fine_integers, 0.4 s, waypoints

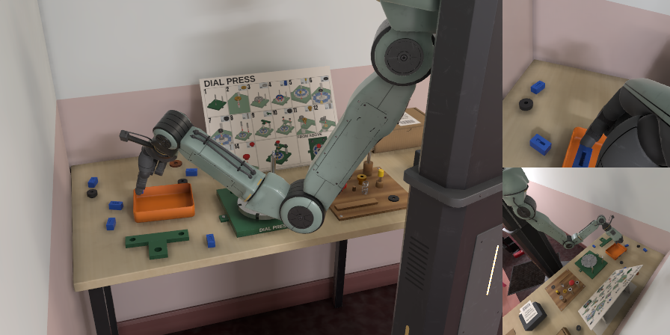R 610 369 878, 18 34 -92, 89 -46 1, 15, tips 19 31 148, 20 79 150, 8 53 76, -13 51 68. Base. Camera -612 769 1588, 76 -46 -47, -52 -85 -1
61048,36883,87827,-24784,-15027,-5032,1548,1921,3116,14846,2042,7854,15000,809,5295,7621,-1342,5073,6793,0,0,0

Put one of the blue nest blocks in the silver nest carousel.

55426,28357,89039,-23755,-16360,-4686,30,2041,4751,14463,2271,6325,14589,806,5287,7619,-1339,5071,6785,16,0,-4
